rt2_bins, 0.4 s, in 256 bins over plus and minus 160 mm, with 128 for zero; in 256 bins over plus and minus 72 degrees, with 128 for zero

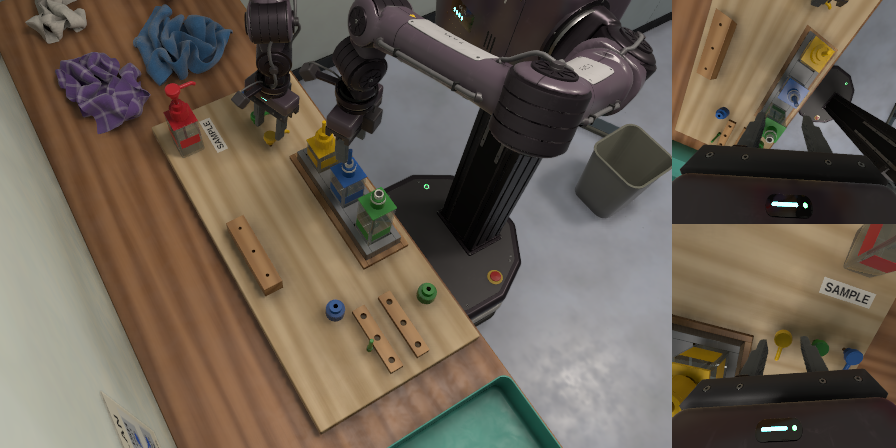R 451 -204 95, 12 0 -99, 37 -93 4, 47. L 392 23 268, 1 0 -100, -88 -47 -1, 52. Base. Camera 770 558 1168, -26 -40 -88, -86 50 3

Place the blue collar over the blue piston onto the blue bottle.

0 128 128 128 128 128 128 146 158 171 97 128 128 118 133 128 128 128
